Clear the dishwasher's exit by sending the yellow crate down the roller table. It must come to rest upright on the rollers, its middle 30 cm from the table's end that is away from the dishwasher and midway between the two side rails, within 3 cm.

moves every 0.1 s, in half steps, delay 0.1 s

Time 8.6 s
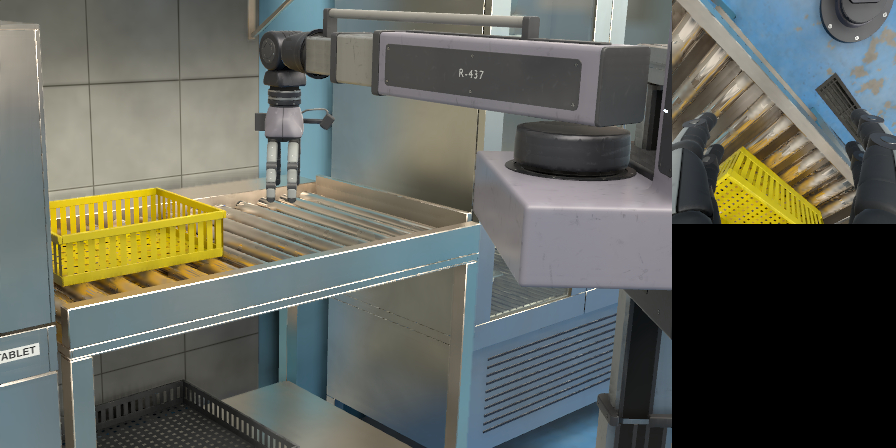C514 R480584662500600500501500400126t518426647i518574647m482574647r482426647e496523642

hold
R495500505500504500500t500506500i500494500m500494500r500506500
R486500513500508500500t500512500i500489500m500489500r500511500
R476500523500514500500t500511500i500489500m500489500r500511500
R466500531500520500500t500509499i500490499m500490499r500510499
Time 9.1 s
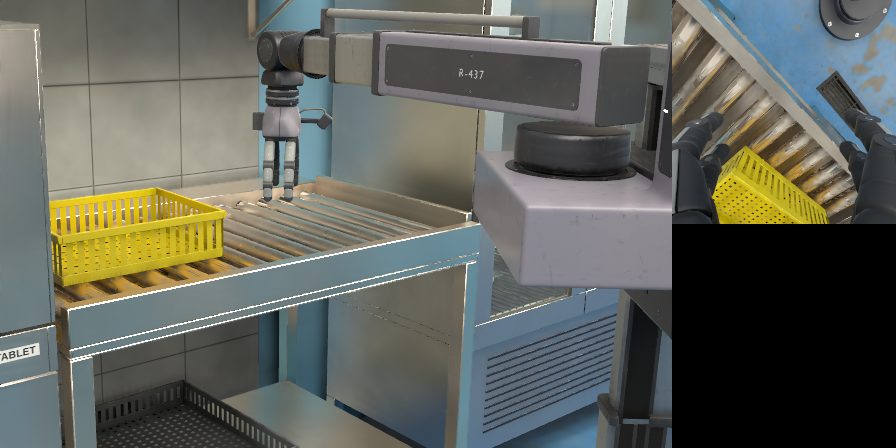C514 R479584664500600500497500400114t518435647i518565647m482565647r482435647e495523643

R460500536500524500500t500506500i500489500m500489500r500511500
R456500538500526500500t500505500i500489500m500489500r500511500
R455500540500528500500t500505500i500488500m500488500r500512500
R453500542500530500500t500507500i500489500m500489500r500511500
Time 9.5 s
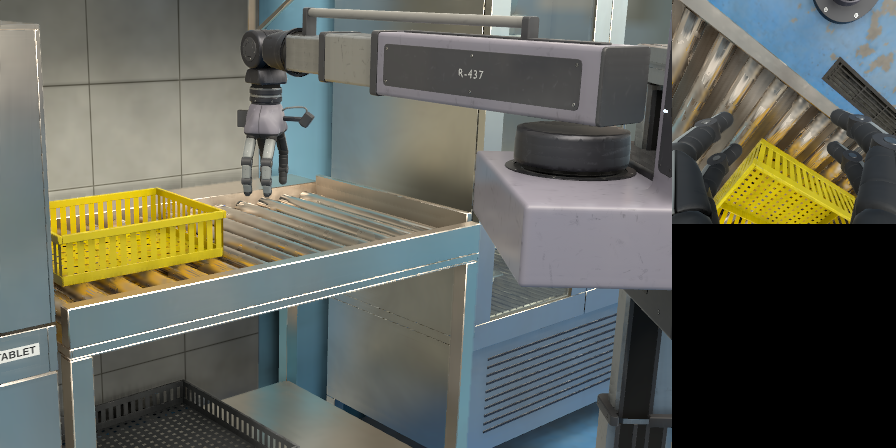C514 R470584671500600500479500402092t518444647i518552647m482552647r482448647e487523651

R455500542500528500500t500508500i500489500m500489500r500511500
R453500542500528500500t500508500i500488500m500488500r500512500
R455500540500528500500t500509500i500488500m500488500r500512500
R455500540502528500500t500509500i500488500m500488500r500512500
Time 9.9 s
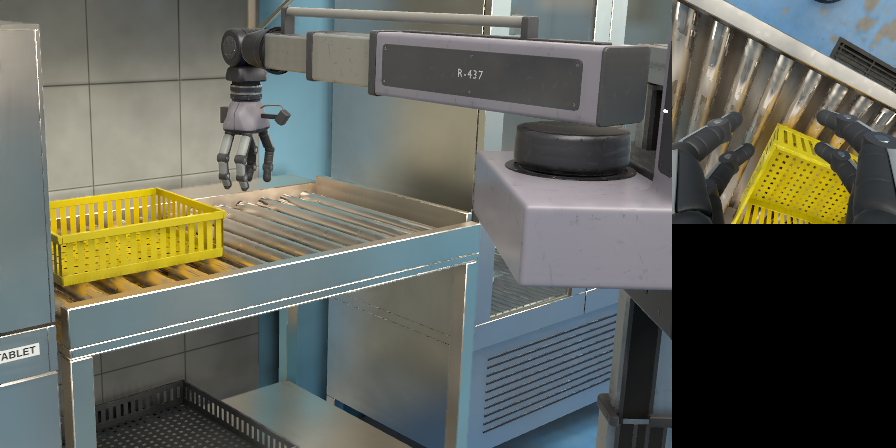C514 R460584680501600500459500409069t518453647i518538647m482538647r482462647e477523660

R455500542502528500500t500509500i500489500m500489500r500511500
R453500542500528502500t500511500i500495500m500495500r500505500
R453500542500528502500t500512500i500496500m500496500r500504500
R455500542500528500500t500505500
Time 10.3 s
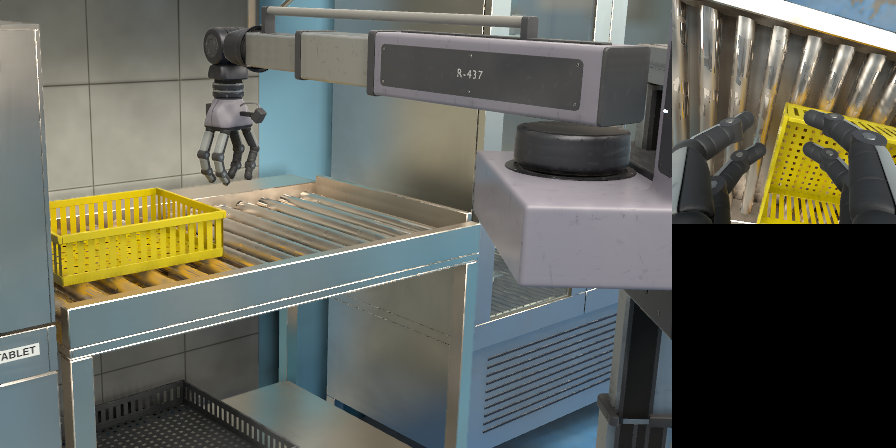C514 R451584689500600500441500419045t518466647i518527647m482527647r482473647e468523669

R459500539500526500500t500507498i500485496m500485496r500515496
R462500536500524500500t500503500i500499500m500499500r500501500
R471500526500518500500t500506499i500494498m500494498r500506498
R479500519500514500500t500502501i500506502m500506502r500494502
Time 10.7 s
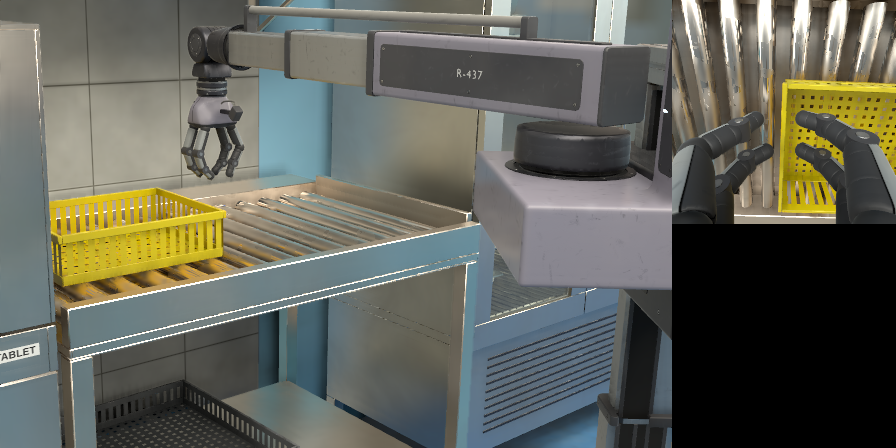C514 R442584697500600500427500431031t518474646i518520646m482520646r482480646e459523677

R487500511500508500500i500504501m500504501r500496501
hold
Ri500502500m500502500r500498500
hold
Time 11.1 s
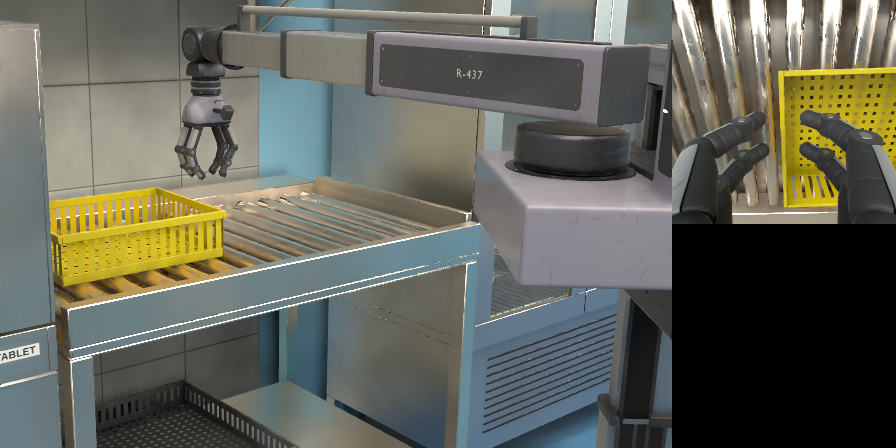C514 R440584699500600500424500435033t518475647i518524647m482524647r482476647e456523680

hold
R500504500
R500516500e500516498
R500534500e500532498
R500550500e500544498
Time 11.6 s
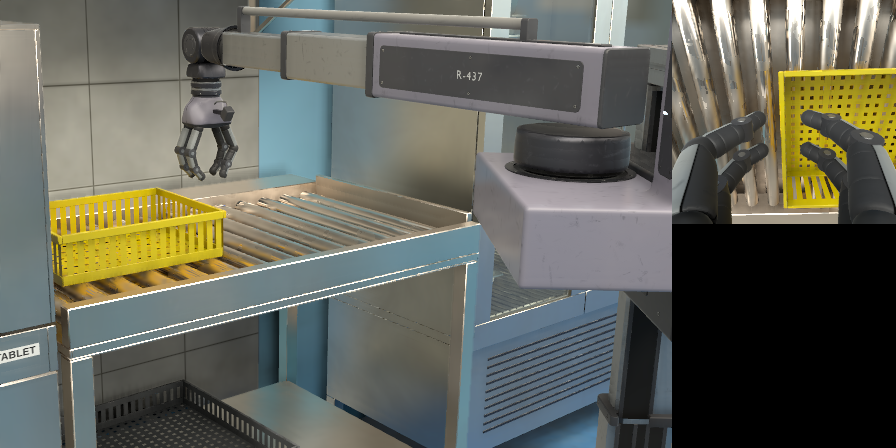C514 R440585699500600500424500435034t518475647i518525646m482525646r482475647e456524680

R500558500e500546498
R500558500e500546498
R500556500e500544500
R500558500e500544500
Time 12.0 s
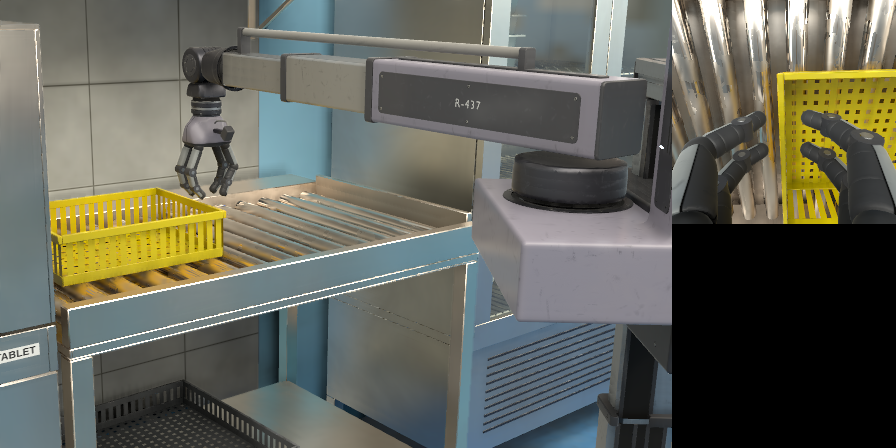C514 R440595699500600500424500435034t518475647i518525646m482525646r482475647e456534680

R500558500e500546500
R500554500e500546500
R500546500e500544500
R500528500e500528500
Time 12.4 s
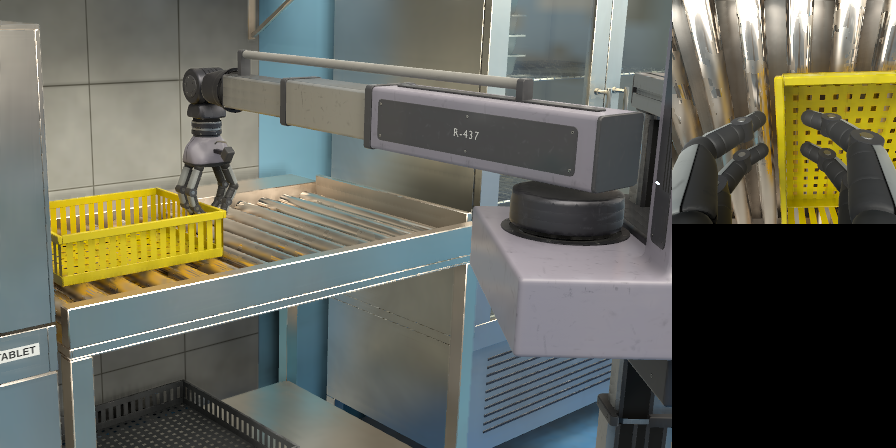C514 R440607699500600500424500435034t518475647i518525646m482525646r482475647e456546680

hold
hold
hold
hold
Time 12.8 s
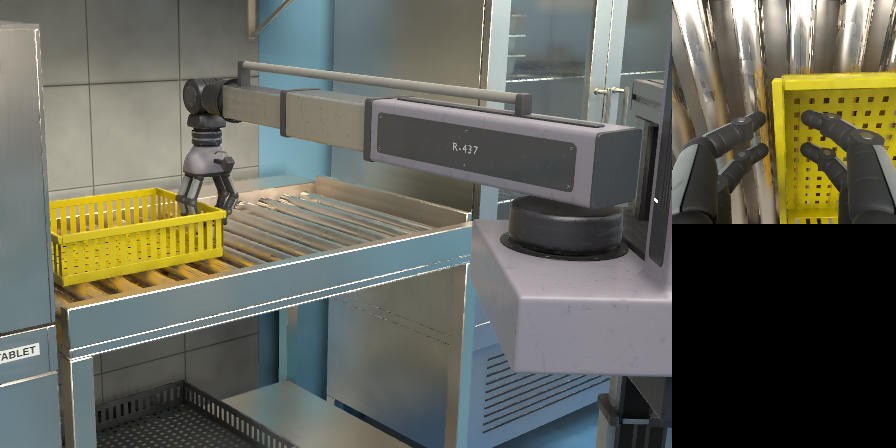C514 R440609699500600500424500435034t518475647i518525646m482525646r482475647e456547680

Rt500504500i500497500m500497500r500503500
Rt500505500i500495500m500495500r500505500
Rt500506500
Rt500505500i500495500m500495500r500505500
Rt500505500i500495500m500495500r500505500
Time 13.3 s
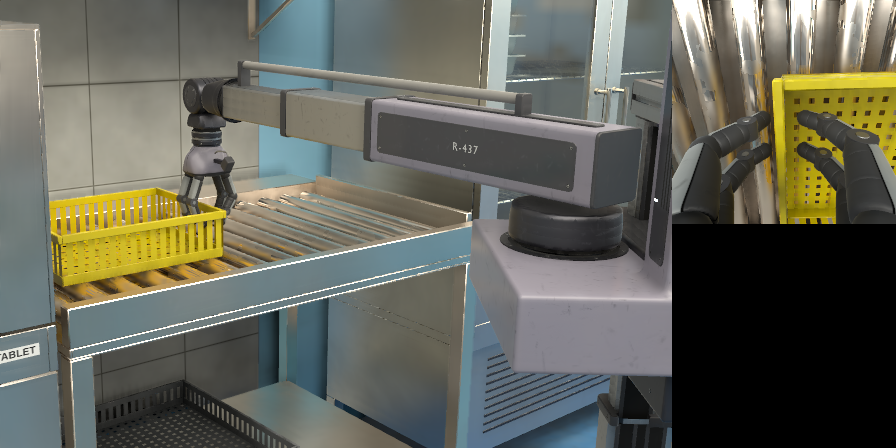C514 R440609699500600500424500435022t518482647i518520646m482520646r482480647e456547680

Rt500505500i500495500m500495500r500505500
Rt500505500i500495500m500495500r500505500
Rt500505500i500495500m500495500r500505500
Rt500505500i500495500m500495500r500505500
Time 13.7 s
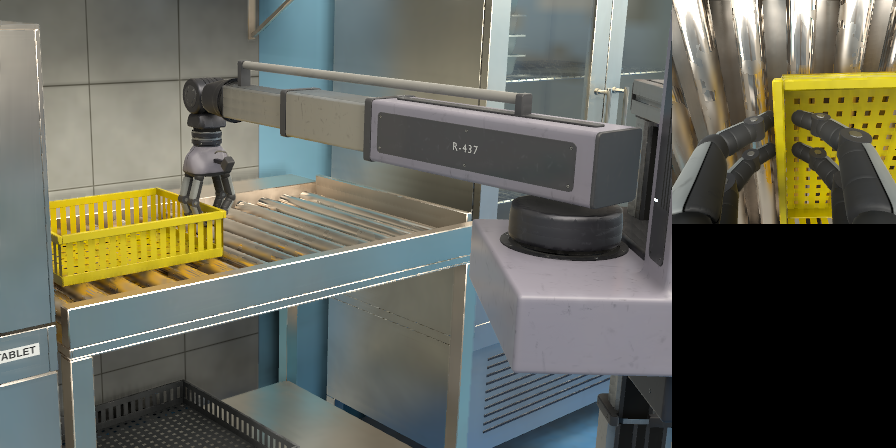C514 R440609699500600500424500435011t518487647i518515647m482515647r482485647e456547680

Rt500505500i500495500m500495500r500505500
Rt500505500i500495500m500495500r500505500
Rt500505500i500495500m500495500r500505500
R503500503t500500499i500498500m500498500r500505500
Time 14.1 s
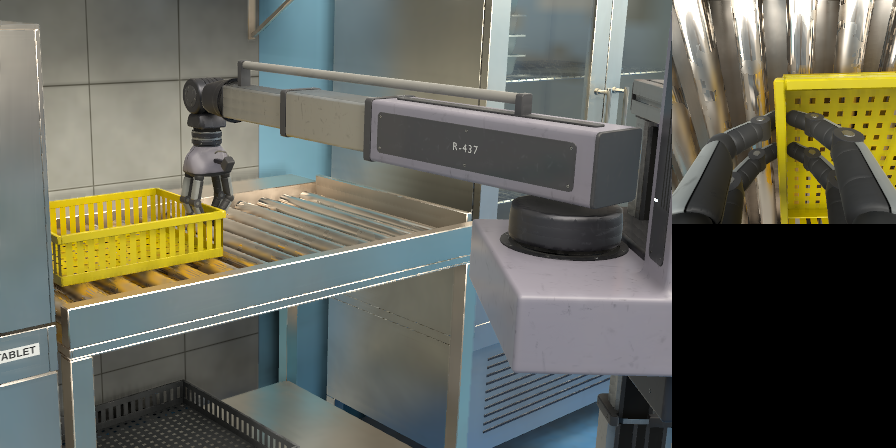C514 R440609699500600500424500435000t518493647i518509647m482509647r482492647e456547680

R515500514t500504498i500495498m500495498r500504498
R532500528t500508496i500489495m500489495r500509495
R551500543t500512494i500483491m500483491r500514492
R565500555t500512494
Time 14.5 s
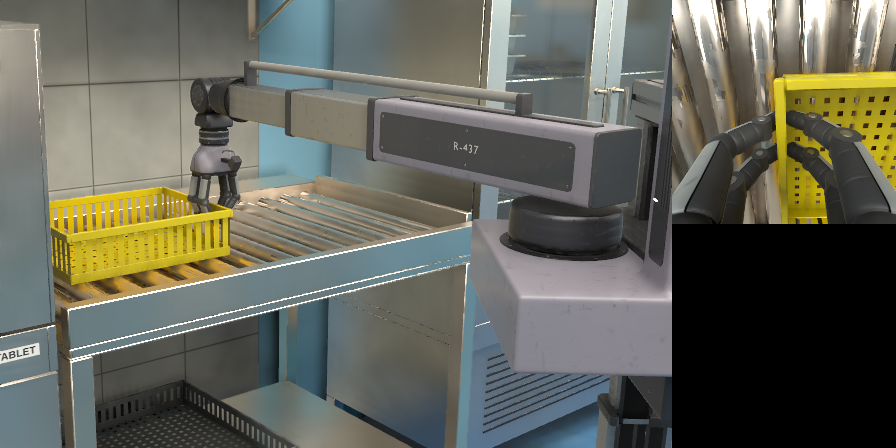C514 R446609704500600500424500435000t518494646i518508646m482508646r482494646e461547685

R576500566
R583500572t500511495
R587500573
R587500573
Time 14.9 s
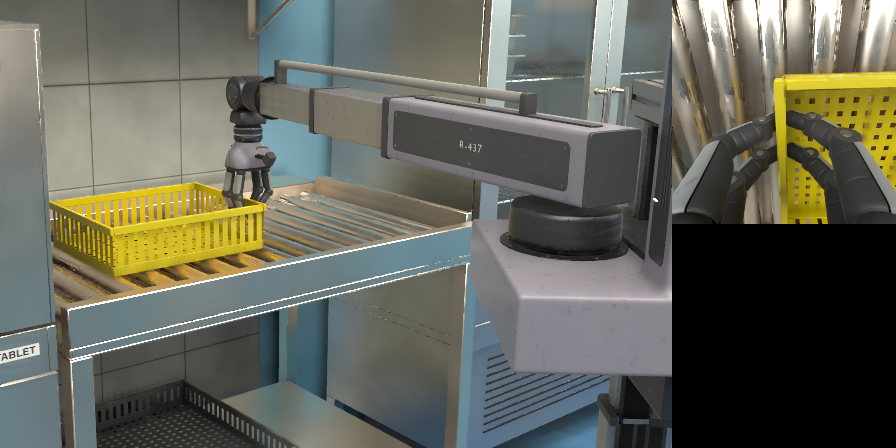C514 R461609717500600499424500435000t518494646i518508646m482508646r482494646e473547694

R587500575
R585500574
R587500573
R585500572
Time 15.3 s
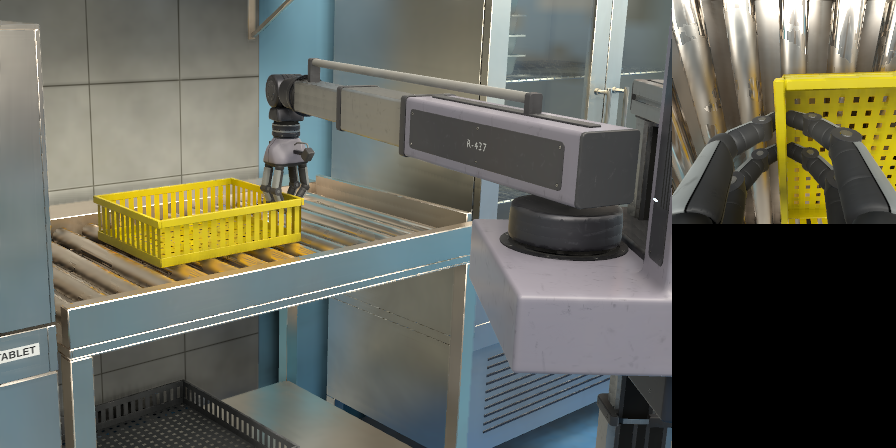C514 R479609732500600499424500435000t518494646i518508646m482508646r482494646e489547709

R585500572
R587500575
R585500572
R589500575502502500500
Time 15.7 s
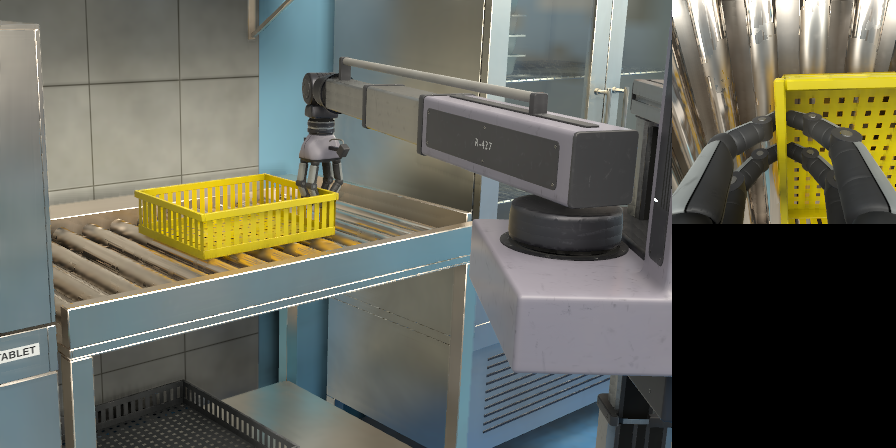C514 R497609748500600499424500435000t518494646i518508646m482508646r482494646e504547723

R589500575
R585500572
R573500563
R561500552
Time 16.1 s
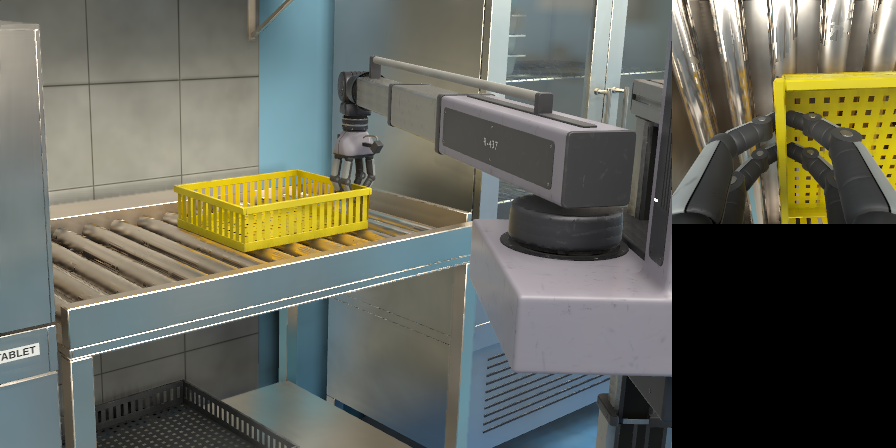C514 R515609763500600500424500435000t518494646i518508646m482508646r482494646e521547738

R544500538
R529500524
R514500512
hold
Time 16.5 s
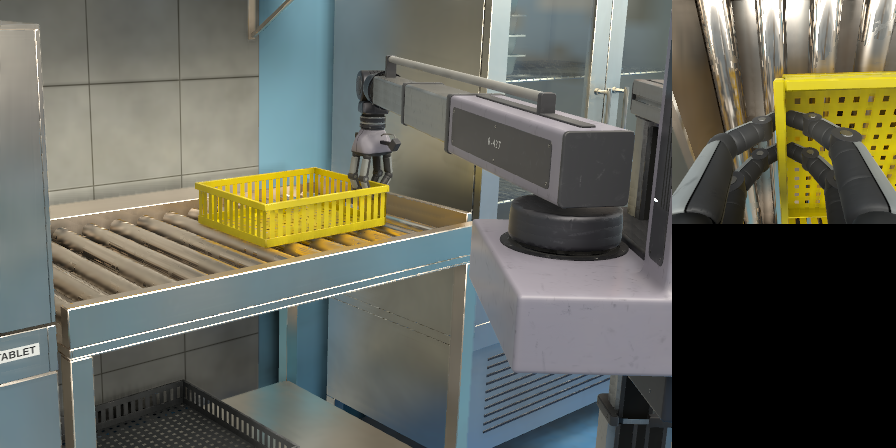C514 R524609771500600500424500435000t518494646i518508646m482508646r482494646e530547746

R500500500
hold
hold
Rt500508496i500489495m500489495r500509496
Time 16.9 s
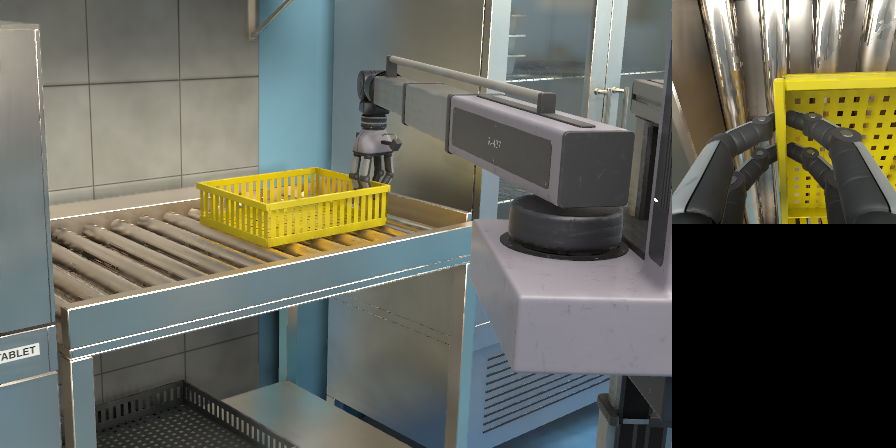C514 R524609771500600500424500435000t518494646i518508646m482508646r482494646e530547746

Rt500502499i500497499m500497499r500503499
Rt500499500i500501500m500501500r500499500
Rt500499500i500501500m500501500r500499500
Rt500498500i500502500m500502500r500498500
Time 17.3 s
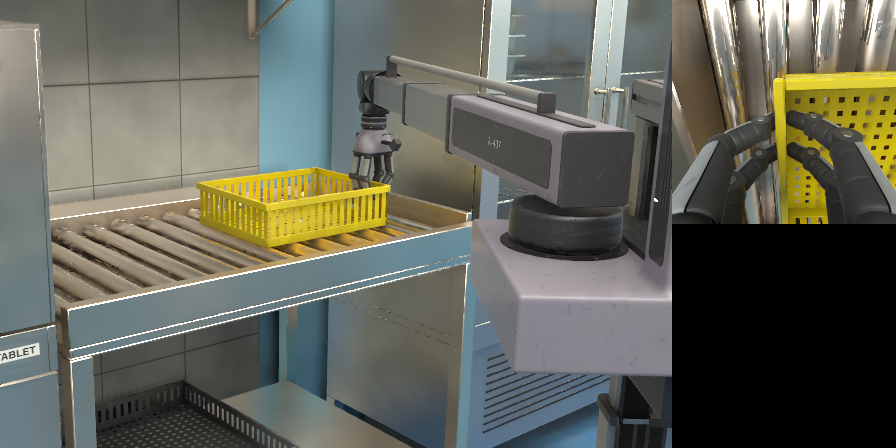C514 R524609771500600500424500435001t518492647i518509647m482510647r482492646e530547746

Rt500498500i500502500m500502500r500498500
Rt500493500i500506500m500506500r500494500
R500500500t500488500i500511500m500511500r500488500
Rt500486500i500514500m500514500r500486500
Ri500510500m500510500r500489500
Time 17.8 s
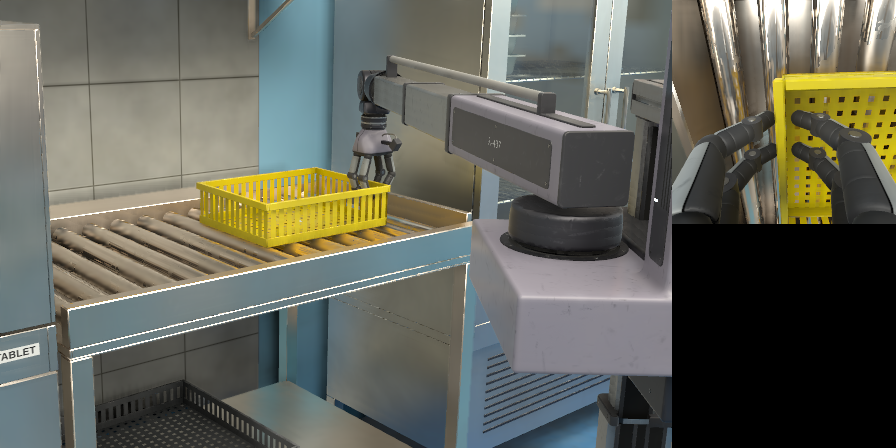C514 R524609771500600500424500435019t518482647i518517647m482517647r482484646e530547746

hold
hold
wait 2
R500498500
R500490500e500490500
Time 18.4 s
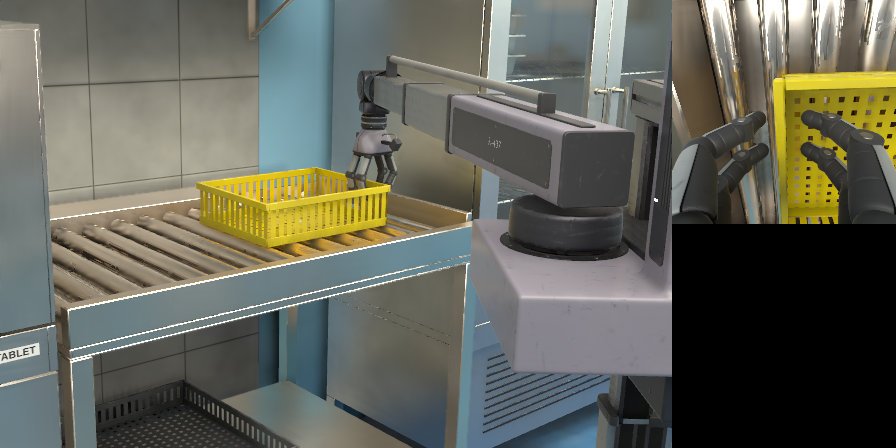C514 R524609771500600500424500435034t518475647i518525647m482525647r482476646e530547746

R500478500e500478500
R500462500e500464500
R500448500e500456500
R500438500e500454500
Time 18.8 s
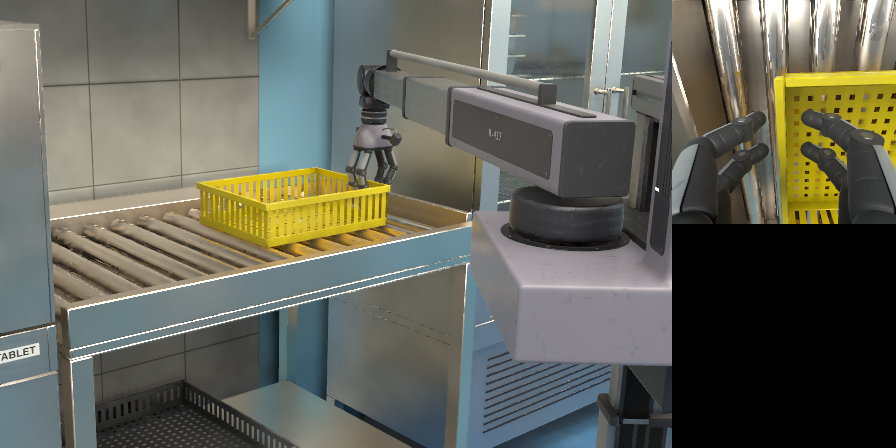C514 R524603771500600500424500435034t518475647i518525647m482525647r482476646e530540746

R500440500e500456500
R500440500e500456500
R500442500e500454500
R500442500e500456500
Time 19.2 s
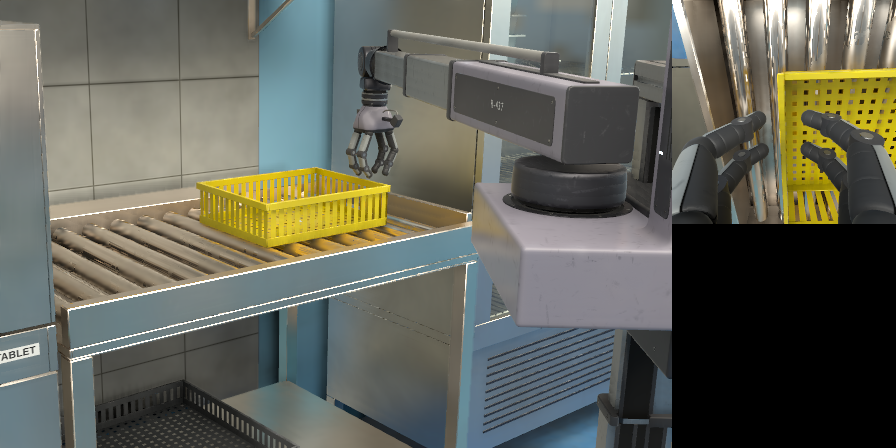C514 R524594771500600500424500435034t518475647i518525647m482525647r482476646e530533746

R500442500e500454500
R500444500e500454500
R500452500e500454500
R500466500e500466500
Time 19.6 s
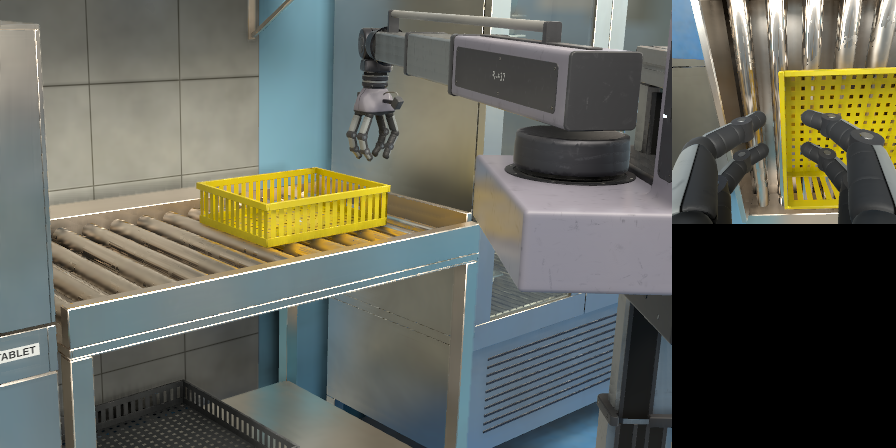C514 R524583771500600500424500435034t518475647i518525647m482525647r482476646e530520746

hold
hold
hold
hold
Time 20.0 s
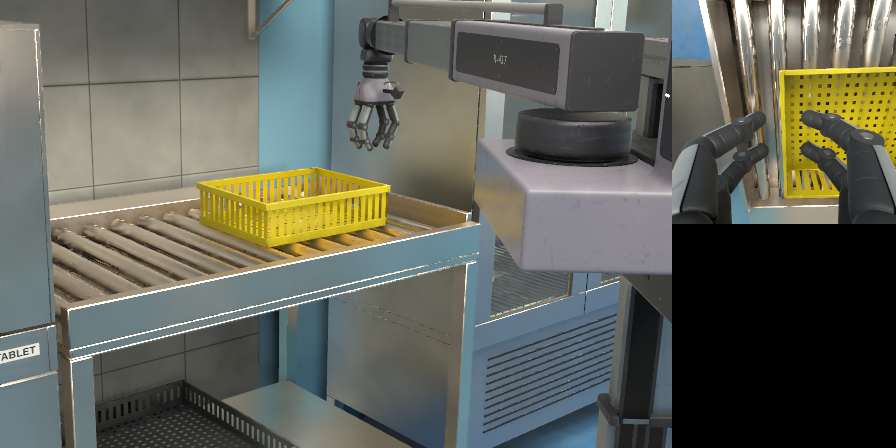C514 R524580771500600500424500435034t518475647i518525647m482525647r482476646e530519746

hold
hold
hold
hold
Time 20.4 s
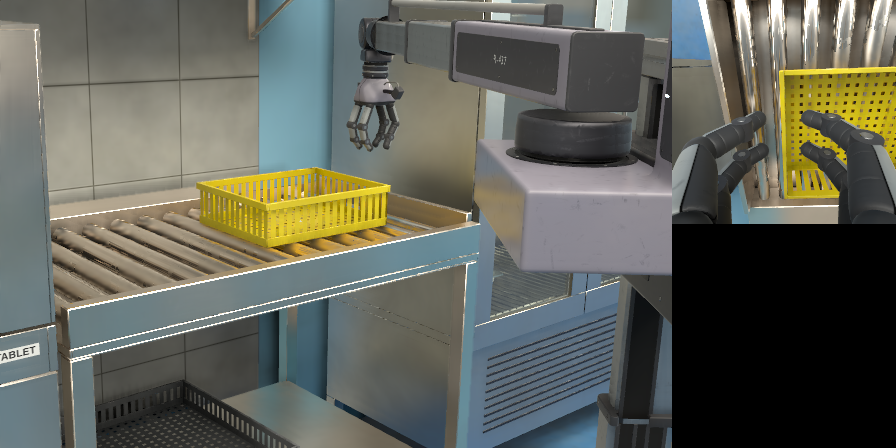C514 R524580771500600500424500435034t518475647i518525647m482525647r482476646e530519746

hold
hold
hold
hold
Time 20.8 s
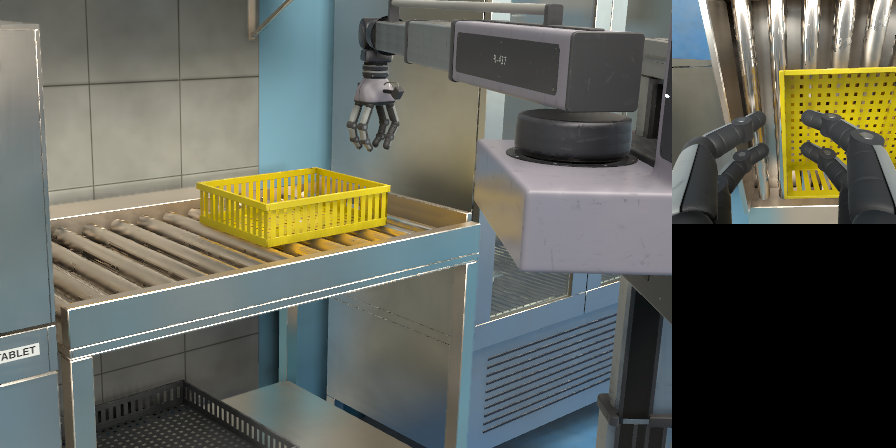C514 R524580771500600500424500435034t518475647i518525647m482525647r482476646e530519746

done
